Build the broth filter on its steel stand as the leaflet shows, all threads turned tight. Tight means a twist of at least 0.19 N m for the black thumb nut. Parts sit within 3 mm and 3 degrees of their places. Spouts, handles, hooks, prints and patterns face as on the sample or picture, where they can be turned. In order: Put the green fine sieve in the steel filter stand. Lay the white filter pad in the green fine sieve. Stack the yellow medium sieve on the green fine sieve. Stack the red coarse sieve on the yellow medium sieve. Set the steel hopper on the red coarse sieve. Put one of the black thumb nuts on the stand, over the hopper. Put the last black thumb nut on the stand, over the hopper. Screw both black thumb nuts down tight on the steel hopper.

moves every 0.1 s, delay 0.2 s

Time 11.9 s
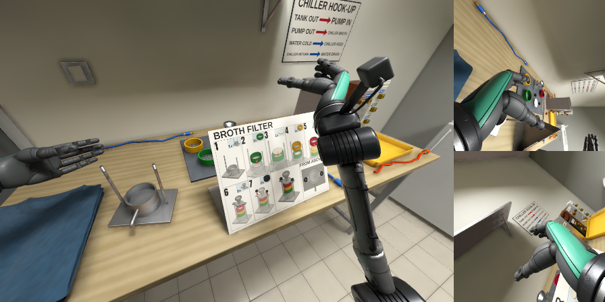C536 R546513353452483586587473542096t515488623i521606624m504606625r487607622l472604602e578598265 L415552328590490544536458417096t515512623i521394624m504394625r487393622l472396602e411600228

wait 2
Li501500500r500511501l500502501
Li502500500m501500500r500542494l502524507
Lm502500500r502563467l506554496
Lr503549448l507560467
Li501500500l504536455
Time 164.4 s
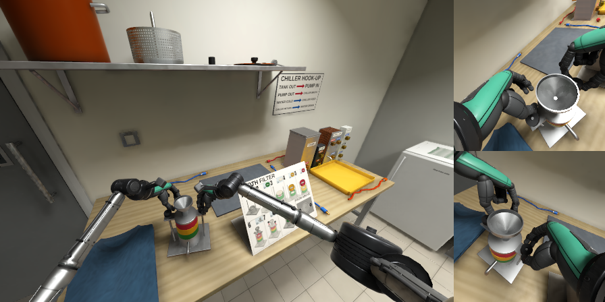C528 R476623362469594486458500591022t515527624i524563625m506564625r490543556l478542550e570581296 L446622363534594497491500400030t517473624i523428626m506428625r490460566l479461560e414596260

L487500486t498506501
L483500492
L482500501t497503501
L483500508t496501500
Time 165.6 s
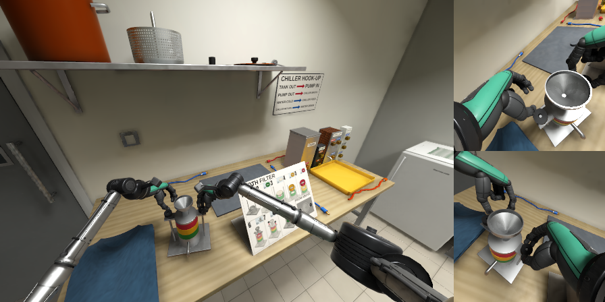C528 R476623362469594486458500591022t515527624i524563625m506564625r490543556l478542550e570581296 L443623366534594497491500400031t512474624i523428626m506428625r490460566l479461560e414594262

L504502480t503505501
L494502481t501506500
L487501485t499506500
L483500492t497506500
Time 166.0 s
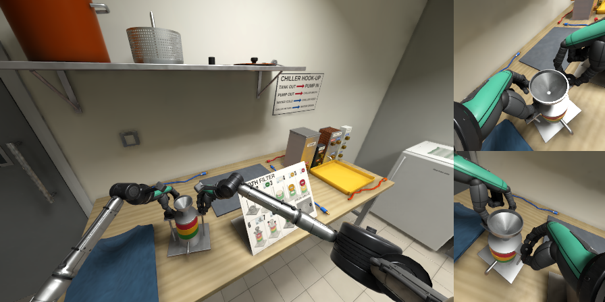C528 R476623362469594486458500591022t515527624i524563625m506564625r490543556l478542550e570581297 L446623359533594497491500400032t519475624i523428626m506428625r490460566l479461560e412597256

L482500500t496503500
L483500508
L489499514t496499500
L496500518t497497500
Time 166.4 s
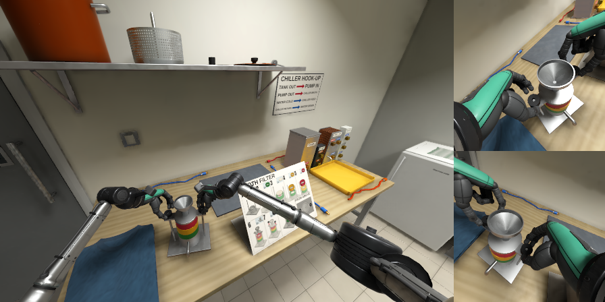C528 R476623362469594486458500591022t515527624i524563625m506564625r490543556l478542550e570581297 L439623358534594497491500400040t516483624i523428626m506428625r490460566l479461560e409596255

L505500519t498496500
L512500516t500495500
L518500509t503495500
L522500501t505496500
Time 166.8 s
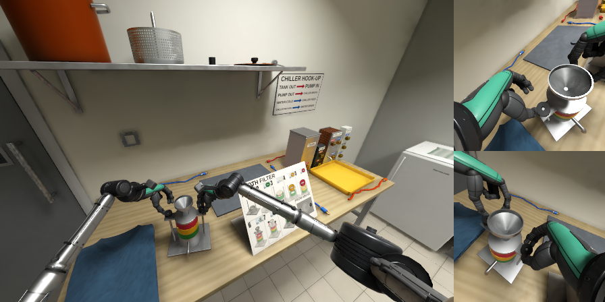C528 R476623362469594486458500591022t515527624i524563625m506564625r490543556l478542550e571581297 L439623366534594497491500400037t510480624i523428626m506428625r490460566l479461560e412594261

L520500491t506499500
L514501483t505503501
L504502479t503505501
L495502480t501506501
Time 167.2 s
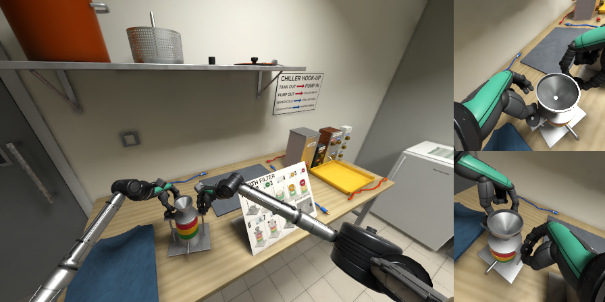C528 R476623362469594486458500591022t515527624i524563625m506564625r490543556l478542550e570581296 L446623363533594497491500400030t516473624i523428626m506428625r490460566l479461560e414595260

L488501484t499506501
L485500488t498505500
L489499493t497503500
L495499497t497501500
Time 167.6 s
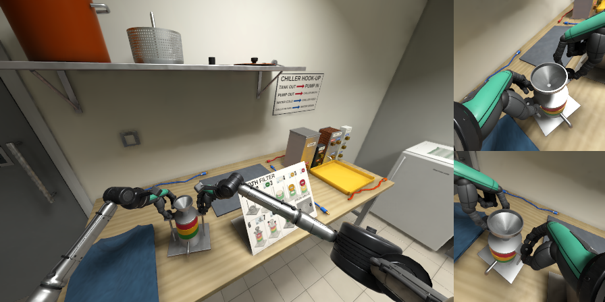C528 R476623362469594486458500591022t515527624i524563625m506564625r490543556l478542550e570581297 L443623356533594497491500400036t518479625i523428626m506428625r490460566l479461560e410597253

Lt498499500
L500500500t499498500
hold
hold
hold
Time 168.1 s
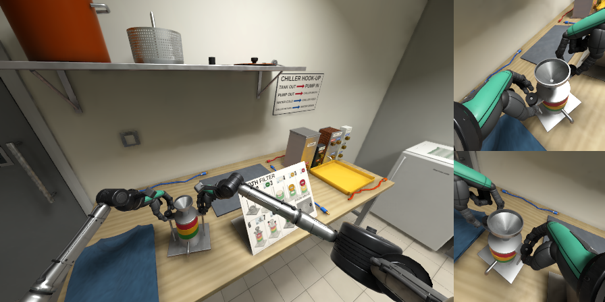C528 R476623362469594486458500591022t515527624i524563625m506564625r490543556l478542550e570581297 L441623355534594497491500400036t515479625i523428626m506428625r490460566l479461560e409597252

L494500507
L488500514
L490500518
L496500519t500497499
L505500518t501496499
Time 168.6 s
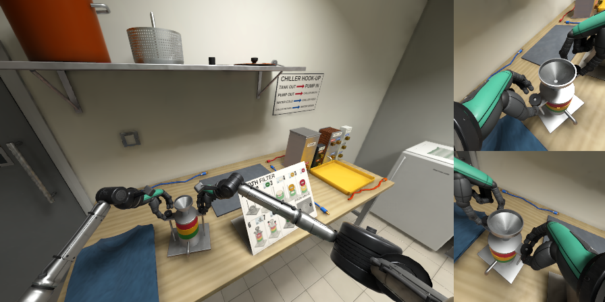C528 R476623362469594486458500591022t515527624i524563625m506564625r490543556l478542550e570581297 L438623359534594497491500400038t515481625i523428626m506428625r490460566l479461560e410595256

L512500516t502495499
L519500510t504495500
Rt500519494i498491497m500495498 L523500502t505497500
L520500491t506500501
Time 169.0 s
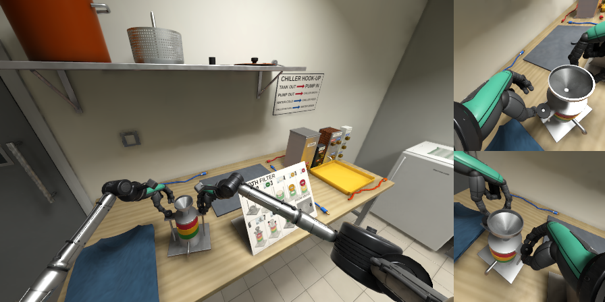C528 R476623362469594486458500591022t515527624i524563625m506564625r490543556l478542550e571581296 L440624366534594497491500400035t511477624i523428626m506428625r490460566l479461560e413593262

L514501483t504503501
L505501478t502504501
L497500478t500505501
L489500484t498503500
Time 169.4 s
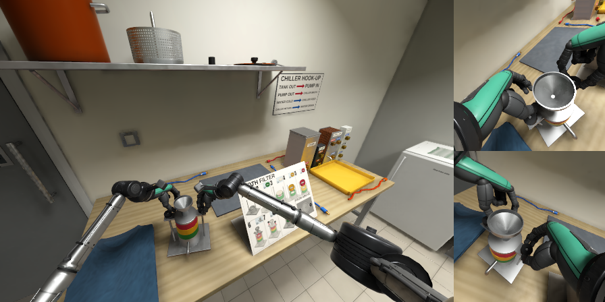C528 R476623362469594486458500591022t515527624i523564625m507564625r490543556l478542550e570581296 L447624362533594497491500400031t518474624i523428626m506428625r490460566l479461560e413597257

L484500490
L488499495t498500500
L495499498
Lt499500500
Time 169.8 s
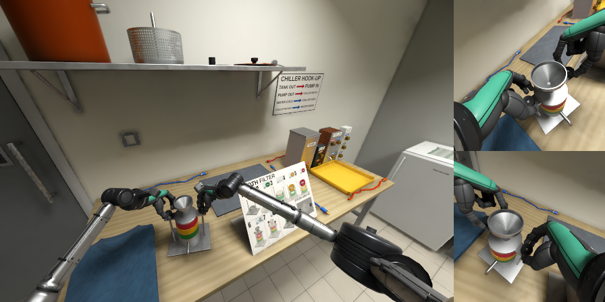C528 R476623362469594486458500591022t515527624i523564625m507564625r490543556l478542550e570581297 L442624356534594497491500400035t516478624i523428626m506428625r490460566l479461560e409597252

L499500501
hold
hold
hold
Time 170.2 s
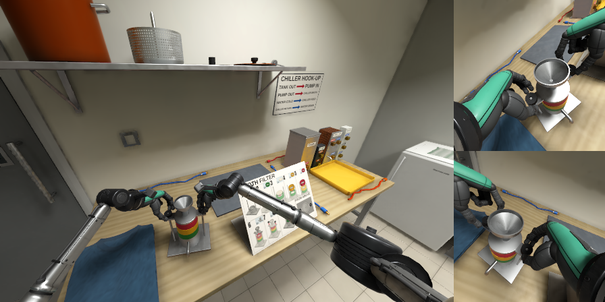C528 R476623362469594486458500591022t515527624i523564625m507564625r490543556l478542550e570581297 L441623355534594497491500400035t515478625i523428626m506428625r490460566l479461560e409597252

R501500501500499500500t500510498i499495499m500497499 L501500500500499500500
R500500501500497500500t500499500i500499500m500499500 L500500500500497500500
R500499501500494500500i500501500m500501500 L500500499500489500500
R500500501500491500500t500499500i500502500m500502500 L500500498500480500500
R500500500500488500500t499499500i500502500m500503500 L501500497500472499500
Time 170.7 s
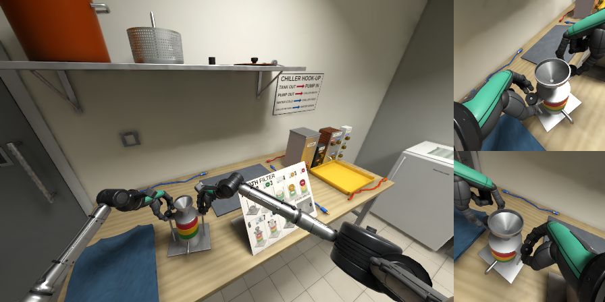C528 R476623362469594485455500590024t515525624i523564626m507564625r490543556l478542550e570581297 L441623356534594498495500400035t515478625i523428626m506428625r490460566l479461560e410598251

R500500500500485500500t499498500i500503500m500503500 L501499497500466499500
R500500501500483500500t499496500i500506500m500505500r500499504l500498503 L501499497500461500500
R499500501500482500500t500497500l500499503 L501500498500460500500
R498499501500482500500t500499500m500503500r500497504l501498506 L502500498500461500500
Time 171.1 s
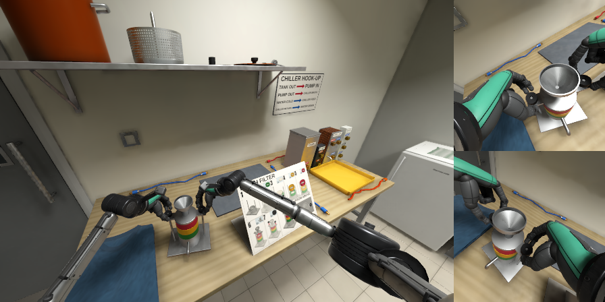C528 R476624362473594479439500579030t515523624i523567626m507568625r490543556l478542551e568579299 L441623355532594513538500408035t515478625i523428626m506428625r490460566l479461560e418604247

R499499501500484500500t500501500r500499505l501499503 L502500499500463500500e530505511
R499499500501486500500 L503500499500468500500e515497516
R499500500501489500500r500500504l500500502 L502500500499475500500e503493518
R499500500500494500500 L501500500499486500500
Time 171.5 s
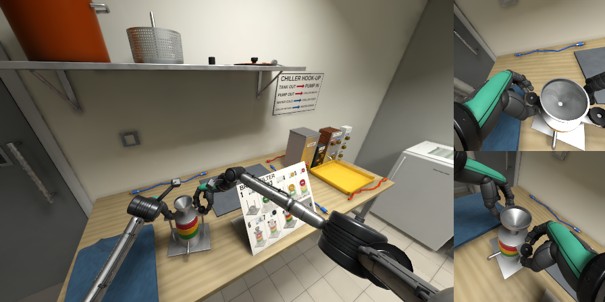C528 R476623362479594473421500561035t515521624i523572626m507571625r490540562l479540556e563577301 L441623355520594528582500442035t515478625i523428626m506428625r490460566l479461560e429606250

Rr500500502 L500500500500495501500
Rl500500502
hold
hold
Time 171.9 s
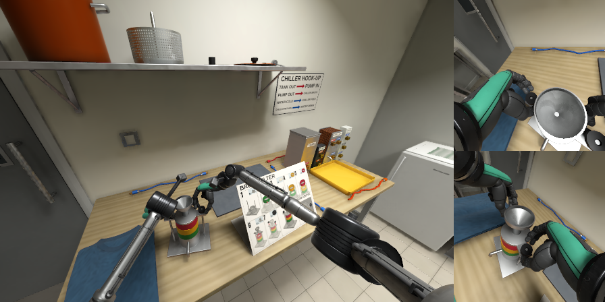C528 R475623362481594471416500555035t515522624i523572626m507571625r490540566l478539558e561576301 L441624355514594531591501458035t515478625i523428626m506428625r490460566l479461560e429605253

hold
Rt500505500i500494500m500496501 L500500500499501499500t500494500i500506500m500504500
R501499499500501499500
R501499499500502499500t500505500i500494500m500495500 L499499500500501500500t500495500i500506500m500504500
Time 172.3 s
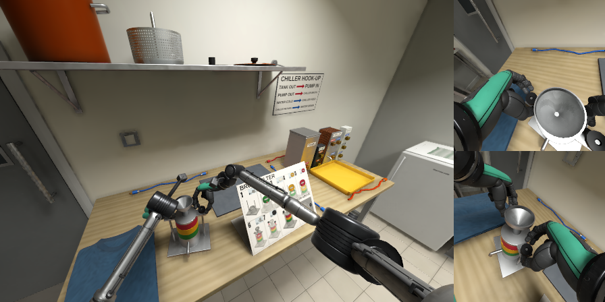C528 R475623362481594471417500555032t515523624i523570626m507571625r490540566l478539559e561576301 L442624355514594531590500457033t515477625i523430626m506429625r490460566l479461560e429605253

R501499500500503500500t500501499i500498499m500499499 L499499500500503500500t500500499i500504500m500504500
R501499500500508500500t501507498i500496498m500496498r500500499l501500499 L499500499500508500500t500497499i500501499m500501500
R501500499500515500500t501513497i499493498m499494498r500500497l501500497 L499500499500514500500t501492498i500503499m500501499r500499499l500500498e483498493
R502500498500524500500t501517496i499491498m499493498 L499499500500524500500t500491498m500501499r500500497l501500497
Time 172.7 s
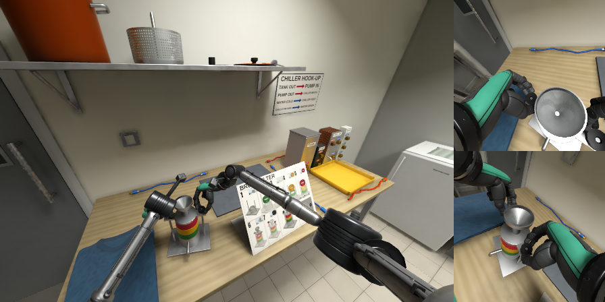C528 R476623362480594473420500560024t515527624i524566625m507566625r490540566l479539559e563577301 L441624355516594529588500452025t515474624i523435626m506434625r490460566l479461560e428605252

R502499497500532500500r500500497l501500497 L498499500500533500500t500491498i500504499m500502499
R502500497500539500500i499490497m500494498r500500497 L498499501500538500500t500490498i499505499m500503499r500500497l501499497
R502500497499543501500t502515496l500500498e505511491 L498500502500542500500t500488497i499507498m500505498r500500497
R501500496499547501500i498489497r500500497l500500498 L498500502500547500500t501487497i499508498m500506498r500500497l500500498
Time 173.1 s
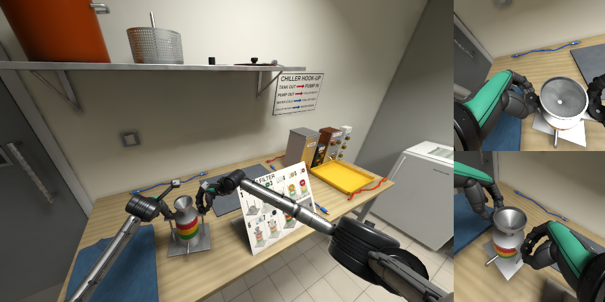C528 R476623361470594485455500589021t514529624i524566625m506564624r490540562l479540555e571580297 L441624355527594519559499419023t515472624i524435625m506433625r490460563l479461556e416602248

R500500496499551500500l500500498 L498500502500551500500t501485496m500506498r500500497l500500498
R500500496499553500500r500501497l500501498 L499500503501552500500i499508498l500500498
R499501497499553500500e452510497 L500500504501551500500r500499497l500499498
R499501498499547500500 L501500504501545500500l500499498
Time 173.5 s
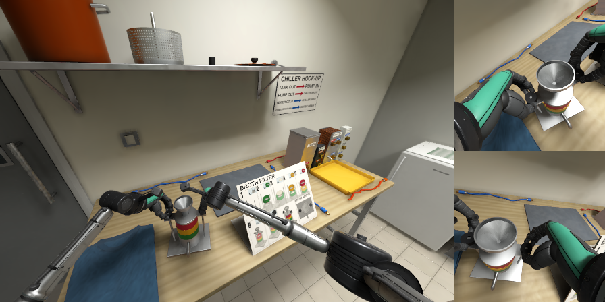C528 R476623361467594508526500597020t514529624i524566625m506564624r491540559l479540553e562587294 L441624355533594496490499400021t515471624i524436625m506434624r491460559l479460553e403593252

R499500499499539499500r499501498l500501499 L502499504500538500500
R500501500499525499500 L502499503500524500500r499499499l500499499
Rt503511497i499492498m500496499r499501499l500501499
Ri499493498m500497499r500502499
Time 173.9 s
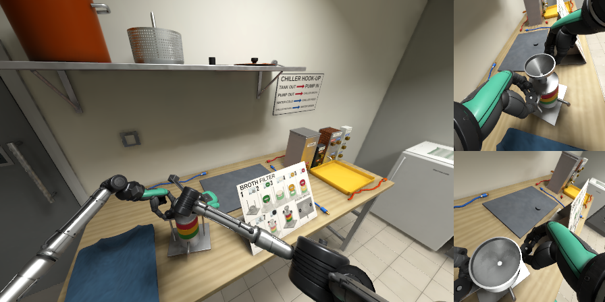C528 R476623361476594525574500568020t514528624i524565625m506563624r490542556l478541551e544587293 L441623355527594479441499419022t516472624i524436625m506435624r490459557l479459551e406586265

Rt503513497m500496499 Lr500498499
Rt502512497m500497499r500501500 Lt500487496i499506498m500504498r500499499
Rt501505499i500497500m500499500r500499500 Lt500494498i499503499m500502499
R501500501500498500500t500499500i500501500m500501500 Lt500501500i500499500m500499500r500501501
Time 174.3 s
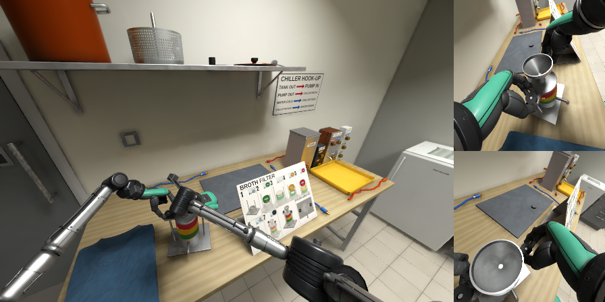C528 R476623361477594525574500567021t515527624i524565625m506563624r490543556l478542551e544587293 L441623356527594479440499420022t516472624i524436625m506435624r490457556l478459551e406586266

R501500501500489500500t500499500i500501500
R501500501500478500500t500499500i500502500m500502500 Lt500501500i500498500m500498500
R502500502500468500500t500498500i500503500m500503500e538499503 Lt500501500i500497500m500497500
R502500502501460500500t500496500i500505500m500505500r500500501l500500501 Lt500503500i500495500m500495500
R501499503501455500500i500505500m500506501r500499504l500499501 Lt500504500i500495500m500497501r500502503l501502502
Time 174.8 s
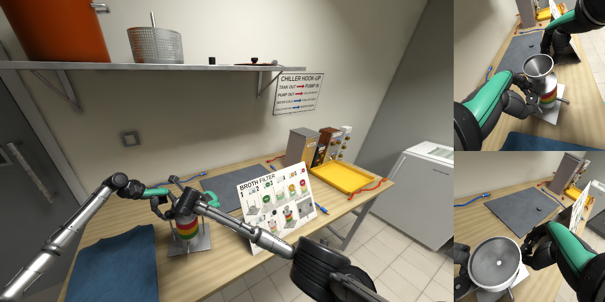C528 R476623361472594519558500582025t515525625i524567626m506564624r490542556l478542551e554588293 L441623356527594479440500420027t516475624i524434625m506433624r490458557l478459551e406586265

R500499503500452500500i500503500l501498505e539486506 Lt499503500m500498501r500501506l500502505
R500498503500451501500m500503501r500499506l500499503 L500500500t499501500i500498500
R499498503500452501500l501499505 Lr500500503
R499498504501454501500r500499505l500499504 Lr500500502l501500502
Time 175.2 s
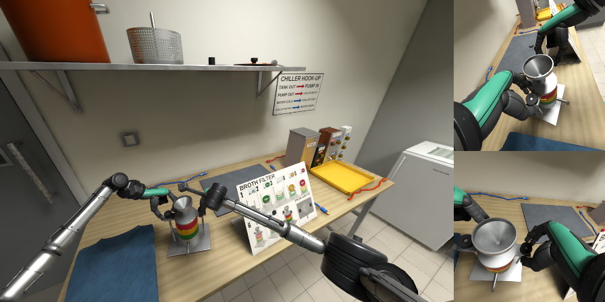C528 R476624361467594497494501600034t515522625i524572626m506571625r490541560l478540554e569583296 L441623356527594479440499420035t515479624i524429625m507429625r490460561l478461555e406586265

R498498505501457501500r500500502l501499503 Lr500500502
R497498504501462501500r500500502l500500502 Lm500499500r500500502l500500502
R496498502500467501500 Lr500500502l500500502
R497499500500478500500
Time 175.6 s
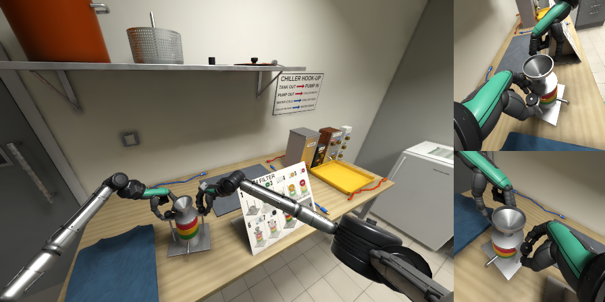C528 R476624362475594477434501575035t515521625i524572626m506572625r490540565l479539559e567576301 L441623356527594479440499420035t515479624i524428625m507429625r490460564l479461557e406586265

R498499500501490500500
hold
hold
hold
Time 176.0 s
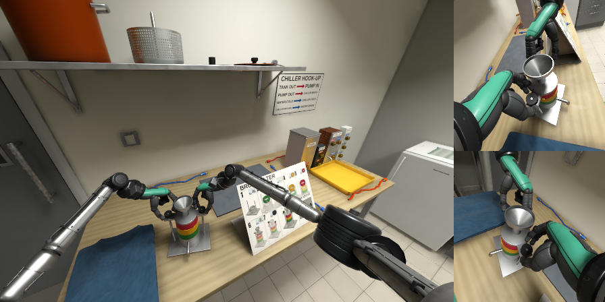C528 R476623362482594472416500554035t515521625i524572626m506572625r490540566l478539559e562574302 L442624356527594479440499420036t515479624i524428625m507428625r490460566l478461559e406586265

hold
hold
R500500499
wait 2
Rt500501500i500499500m500499500
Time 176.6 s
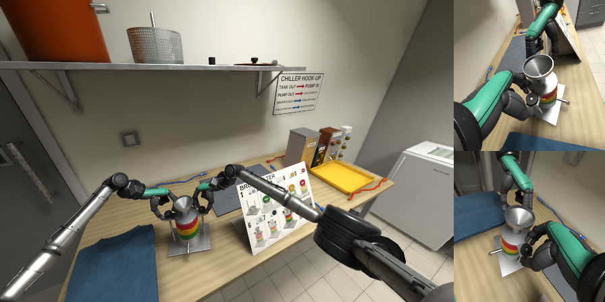C528 R476623362482594472416500555035t515521625i524572626m506572625r490540566l478539559e562574302 L441624356527594479440499420036t515479624i524428625m507428625r490460566l478461559e406586265

R500500499499501501500t500506500i500494500m500495500
Rm500495500
R500499500500502500500t500505500i500494500m500495500
R500499500500503500500t500501500i500499500m500499500
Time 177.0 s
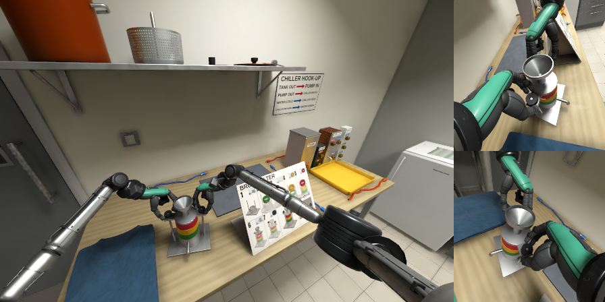C528 R475623361481594471417500555027t515526625i524567626m506568626r490540566l478539559e562575302 L441623356527594479440499420036t515479624i524428625m507428625r490460566l478461559e406586265

R501500500500508500500t501508498i499497499m500497499r500500499l501500499
R502500499500515500500t501514496i499494498m500494497r500500497l501500497
R503499499500524500500t501517495i499492498m500493497
R503499498500532500500r500500497l500500497
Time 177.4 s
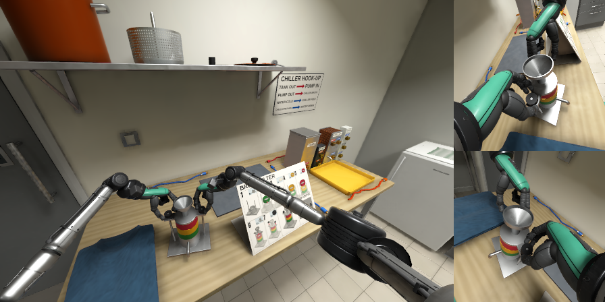C528 R476623361478594474425500566023t515528624i524566625m506566625r490540565l479539558e566576301 L441624356527594479440499420036t515479624i524428625m507428625r490460566l478461559e406586265

R503499497499538500500t502516495i498490497m500492497r500500497
R502499497499541501500t502515496r500500497l500500498
R502500496499546500500i498489497r500500497l501501498
R501499496499551500500
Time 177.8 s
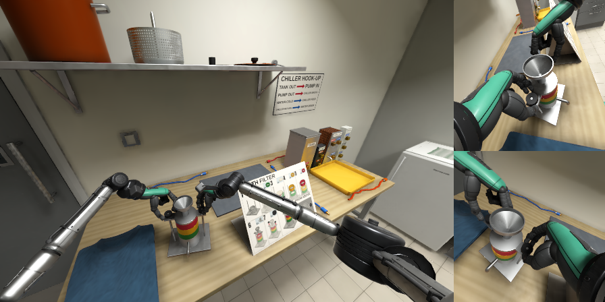C528 R476624361468594489468500595022t514529624i524566626m506566625r490540561l479539555e572580297 L441624356527594479440499420036t515479624i524428625m507428625r490460566l478461559e406586265

R500499496500553500500r500501497l500501498e463515495
R500500496500553500500e453510498
R500500497499548500500e450504498
R500500498499540499500t502516495r499501499l500501499
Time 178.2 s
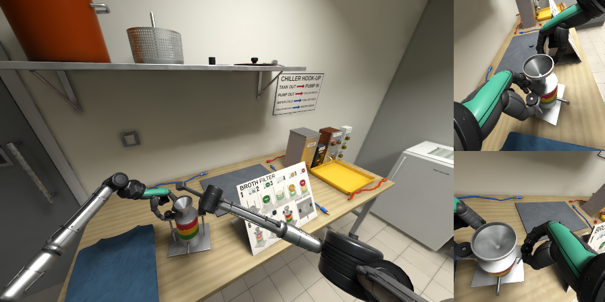C528 R476623361468594515543500590022t515528624i524565626m507565625r490541558l479541552e558586295 L441624356527594479440499420036t515479624i524428625m507428625r490460566l478461559e406586265

R500500498499526499500t502515496i499491497m499493498
Rt502512497i499493498m499496499r500501499l500501499
Rr500501499
R502499499500500500500t502514496i499492498m500495498
